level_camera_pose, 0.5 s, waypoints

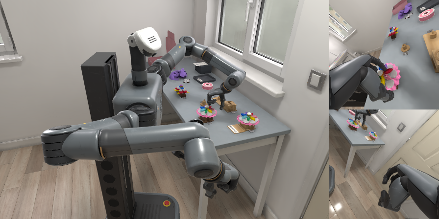R 149 554 481, -1 100 0, 79 1 61, 8, tips 17 29 108, 25 63 109, 6 44 75, -13 40 67. L 284 655 1193, 0 100 -1, 79 0 -61, 41, tips 17 -7 123, 27 -86 125, 6 -44 75, -13 -40 67. Base. Camera 757, -1 49 87, 100 1 0
R537638370499600500579501561008t500500500i500500500m500500500r500500500 L571664548500600499579500439041t500500500i500500500m500500500r500500500 B500500500

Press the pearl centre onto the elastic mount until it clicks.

Rr500500499 L571665548500600500579500439041
